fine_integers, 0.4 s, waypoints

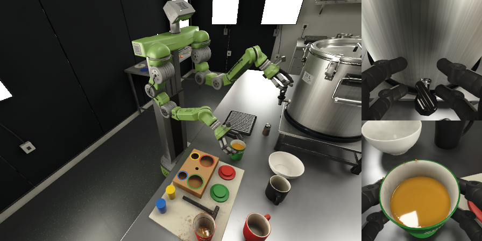R 608 -203 78, 87 -6 -50, -6 -100 0, 68, tips 18 -44 147, 18 40 147, -18 38 147, -18 -41 147. L 690 164 318, 80 15 -58, 19 -98 0, 33, tips 18 25 146, 18 -25 147, -18 -25 147, -18 25 147. Base. Camera 823 -826 751, -56 56 -60, 75 66 -8
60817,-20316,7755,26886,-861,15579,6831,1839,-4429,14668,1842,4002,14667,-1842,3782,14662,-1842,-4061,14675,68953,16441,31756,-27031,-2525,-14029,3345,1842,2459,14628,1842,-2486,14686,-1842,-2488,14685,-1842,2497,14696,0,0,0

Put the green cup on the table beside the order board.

60807,-20256,7076,26892,-855,15595,5347,1840,-3317,14590,1842,1928,14361,-1842,1919,14350,-1842,-1897,14367,68933,16443,31767,-27035,-2529,-14033,3373,1842,2477,14631,1842,-2531,14612,-1842,-2533,14611,-1842,2431,14613,-5,-22,-1
